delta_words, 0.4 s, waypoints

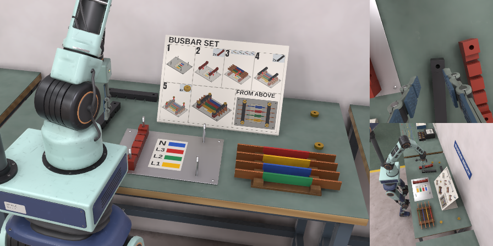R -257 775 1231, 0 100 -1, -100 0 10, 45. Base. Camera 860, 2 55 84, 100 -3 0

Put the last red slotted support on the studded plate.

R left 86 down 13 away 61 ccw 1 B500500500
